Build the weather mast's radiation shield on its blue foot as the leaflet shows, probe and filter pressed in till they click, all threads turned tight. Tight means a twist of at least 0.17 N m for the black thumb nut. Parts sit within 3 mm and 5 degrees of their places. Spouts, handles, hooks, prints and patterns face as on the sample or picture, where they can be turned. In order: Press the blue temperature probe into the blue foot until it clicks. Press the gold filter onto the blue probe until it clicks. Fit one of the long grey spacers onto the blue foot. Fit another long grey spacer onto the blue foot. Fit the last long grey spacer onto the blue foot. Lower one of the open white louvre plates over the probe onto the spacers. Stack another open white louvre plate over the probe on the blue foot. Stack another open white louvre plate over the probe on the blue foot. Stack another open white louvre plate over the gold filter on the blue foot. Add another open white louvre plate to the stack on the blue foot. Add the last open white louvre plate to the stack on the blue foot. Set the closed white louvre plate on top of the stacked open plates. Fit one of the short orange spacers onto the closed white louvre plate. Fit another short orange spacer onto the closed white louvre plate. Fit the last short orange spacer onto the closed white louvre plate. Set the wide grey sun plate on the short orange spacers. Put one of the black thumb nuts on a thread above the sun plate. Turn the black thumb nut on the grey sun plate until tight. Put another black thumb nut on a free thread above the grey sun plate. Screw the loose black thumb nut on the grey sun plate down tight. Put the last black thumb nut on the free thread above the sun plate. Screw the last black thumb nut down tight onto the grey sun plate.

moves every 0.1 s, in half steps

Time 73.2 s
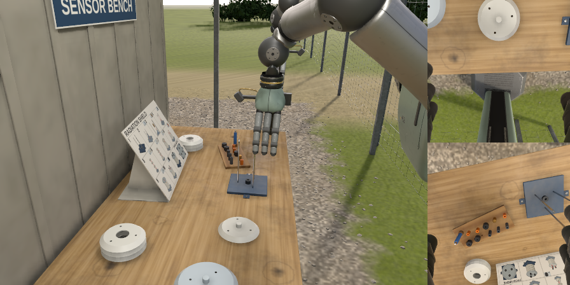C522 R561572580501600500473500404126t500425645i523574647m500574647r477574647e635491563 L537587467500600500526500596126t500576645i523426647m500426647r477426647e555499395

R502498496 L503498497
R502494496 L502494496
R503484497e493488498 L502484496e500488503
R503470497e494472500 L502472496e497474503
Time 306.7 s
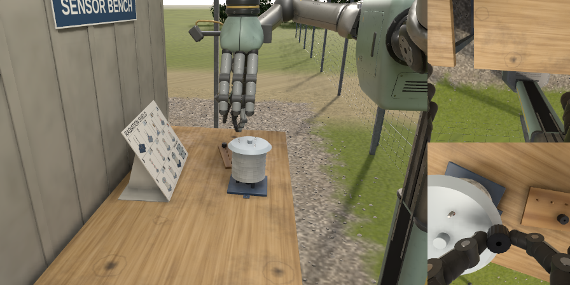C522 R523610556499600503463496593017t500481644i523578644m500517646r477581644e569503602 L512542410499600500516500599126t500576645i523426647m500426647r477426647e572466365

R511486434500500500500
R508496458
R507504481
R505504493
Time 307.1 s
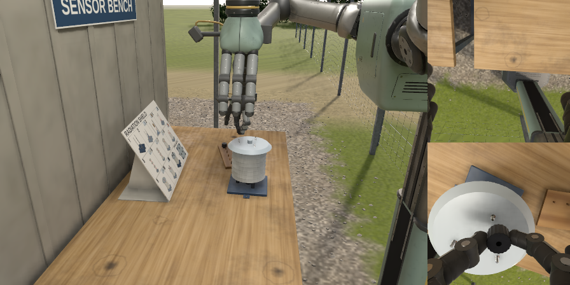C522 R524608546499600504463496593017t500481644i523578644m500517646r477579645e564503597 L512542409499600501516499599126t500576645i523426647m500426647r477426647e572466365

hold
hold
hold
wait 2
R503500503
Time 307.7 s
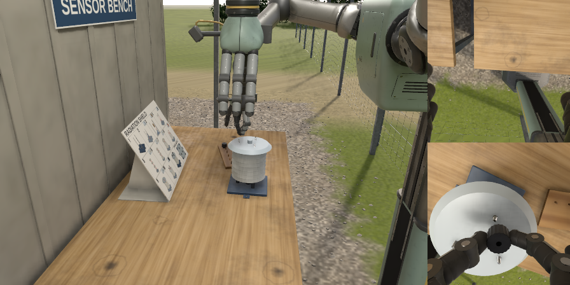C522 R524609545499600503463496593017t500481644i523578645m500517646r477579645e564503596 L512542410499600501516500599126t500576645i523426647m500426647r477426647e572466365

hold
hold
hold
R499502496
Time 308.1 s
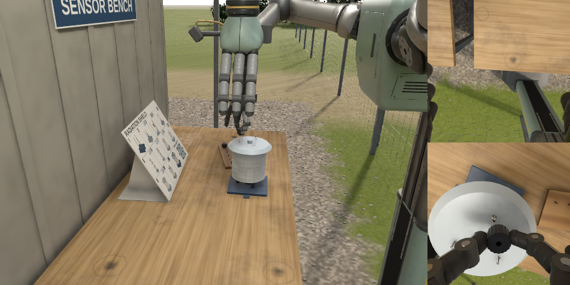C522 R524609545499600503463496593017t500481644i523578644m500517646r477579645e564503597 L512542410499600501516500599126t500576645i523426647m500426647r477426647e572466365

R495508491502500499500
R496510493
R500510497
R502510499
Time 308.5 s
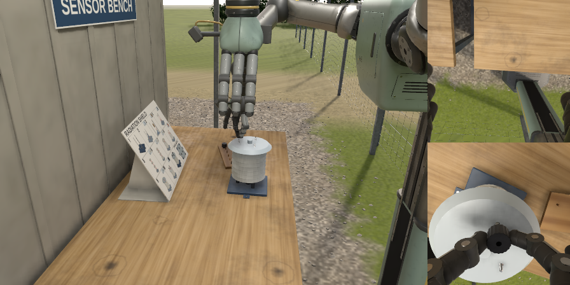C522 R523611544500600504463496593017t500481644i523578644m500517646r477579645e562504594 L512542410499600501516499599126t500576645i523426647m500426647r477426647e572466365

R503508500
R504508502
R504508502
R501510502
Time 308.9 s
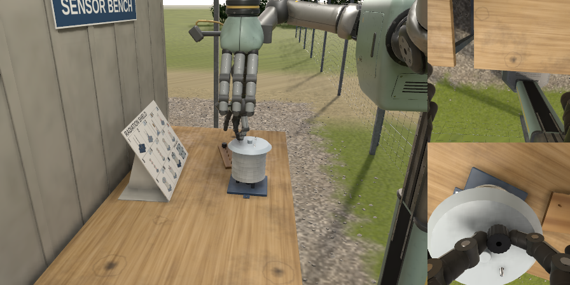C522 R523613544500600504463496593017t500481644i523578645m500517646r477579645e561506594 L512542410499600501516500599126t500576645i523426647m500426647r477426647e572466365

R500510500
R503508500
R503506500
hold
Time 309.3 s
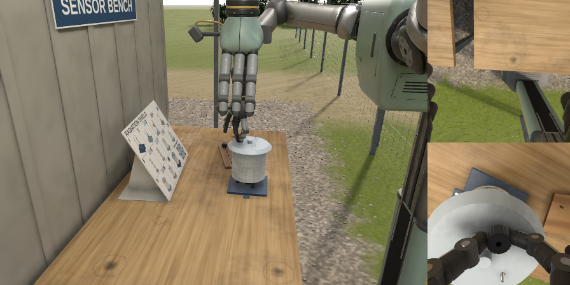C522 R523615544499600504463496593017t500481644i523578644m500517645r477579645e561507594 L512542410499600501516499599126t500576645i523426647m500426647r477426647e572466365

hold
hold
hold
R503500503499520498500
R503500503499544498500
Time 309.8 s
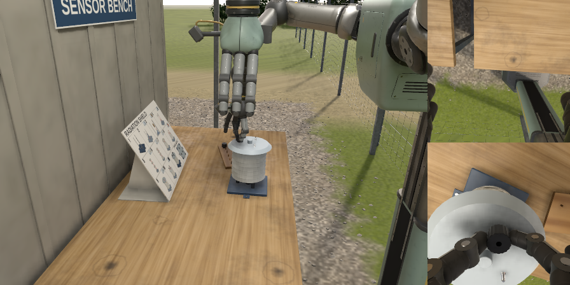C522 R523615544500600504469497595017t500481644i523578645m500517645r477579645e561507594 L512542410499600501516499599126t500576645i523426647m500426647r477426647e572466365

R501500504500572500500
R501498504500596500500
R502500506500606500500e501516504
R502500506500610500500
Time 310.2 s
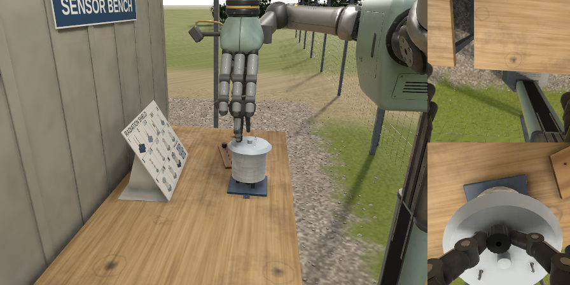C522 R523615544502600503533497594017t500481644i523578644m500516645r477579645e562511595 L512542409499600501516499599126t500576645i523426647m500426647r477426647e572466365

R502500506500610500500
R504500507500610500500e503502503
R505500506499612498500e504496505
R505498506499612498500e507506508
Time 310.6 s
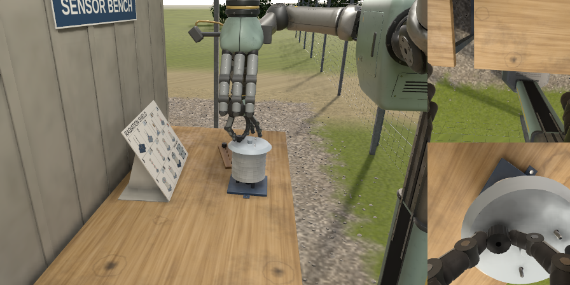C522 R523615544504600500592497540017t500481644i523578644m500516645r477579645e563512596 L512542409499600501516499599126t500576645i523426647m500426647r477426647e572466365

R505498506499608498500e509520511
R505500506500610500500e507508508
R508500506500612500500e507496508
R507498505499608498500e508504509
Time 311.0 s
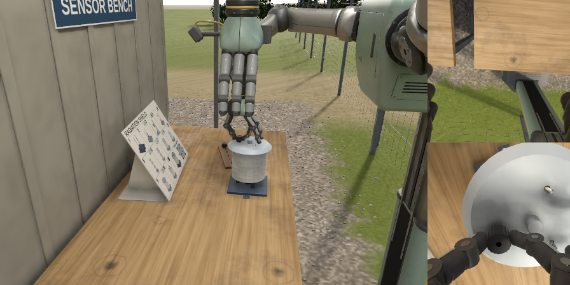C522 R524615544502600497592497460017t500481644i523578644m500516645r477579645e564513599 L512542410499600501516499599126t500576645i523426647m500426647r477426647e572466365

R507498505499610498500e509516511
R507500505499610498500e508518509 Le495498504
R508500503499610498500
R508498503500610497500
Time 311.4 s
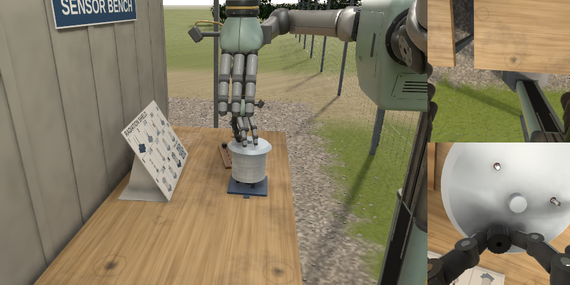C522 R524615544500600496534496406017t500482644i523578644m500517646r477579645e567517601 L512542410499600501516499599126t500576645i523426647m500426647r477426647e572466365

R507498502500612497500e500504500
R507498502500606500500t500519492m500472487e499490498
R507498502500578500500t500506498m500490497
R507498502499550498500t500499500m500499500
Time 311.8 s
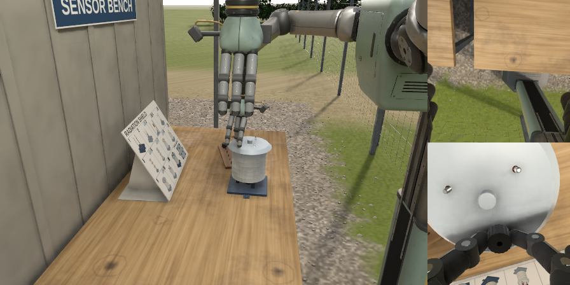C522 R524615544497600497462496407018t500482644i523578644m500518646r477579645e567517601 L512542410499600501516499599126t500576645i523426647m500426647r477426647e572466365

R507498502499524498500m500500499
R506498500500508500500t500499500
Rt500498500m500499499
Rt500496500m500501499
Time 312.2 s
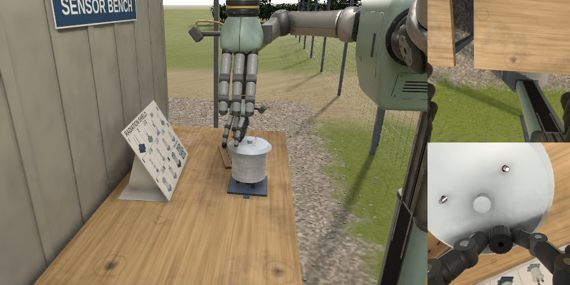C522 R524615544497600497452496412022t500480644i523578645m500520646r477579645e567518601 L512542410499600501516500599126t500576645i523426647m500426647r477426647e572466365

R503498500500494500500
R501498502500464500500t500498500
R498498501500432500500
R500500500501410502500e492484491
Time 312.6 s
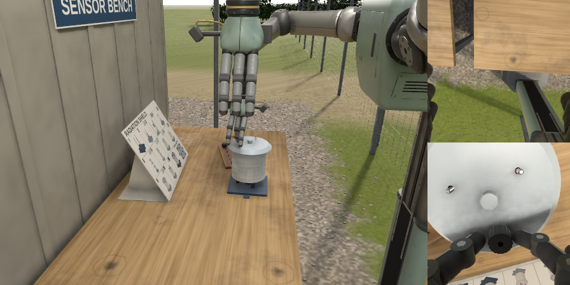C522 R524615544499600497477497403026t500477644i523578644m500521646r477579645e566517601 L512542410499600501516500599126t500576645i523426647m500426647r477426647e572466365

R502500499501400502500i500503499r500503499
R503498500500394500500t500499501i500512494m500501501r500512493
R501496502500394500500t500498501i500514492m500502501r500514492e491482489
R501498502501394502500i500514492r500514492
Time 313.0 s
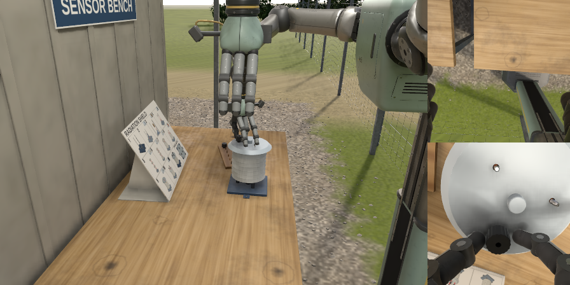C522 R524615544501600497552496415028t500476645i523587640m500522646r477587640e565513599 L512542410499600501516500599126t500576645i523426647m500426647r477426647e572466365

R501500502501394502500i500513491r500511492
R503500500500394500500t500499500i500510492r500510492e487478482
R503498500500394500500i500506495r500505495
R501498502500392503500r500506495
